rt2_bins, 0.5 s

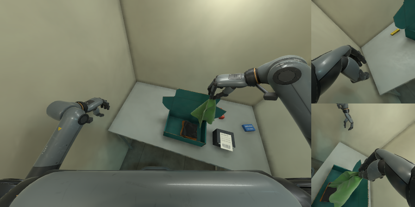R 431 -267 457, 5 8 -100, 50 86 10, 0, tips 16 38 124, 24 51 125, 6 50 125, -14 43 56. L 441 302 307, 9 -3 -100, -95 28 -9, 30, tips 17 -24 124, 26 -70 124, 6 -70 124, -15 -70 121. Base. Head 0 54. Camera 123 0 829, 58 0 -81, 0 -100 0

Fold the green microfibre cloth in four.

0 144 181 128 136 123 116 255 128 128 128 128 128 128 128 128 128 128 128 128 128 128 128 128 128 128 176 128 128 128 128 128 128 128 128 128 128 128 128 128 128 128 128 128
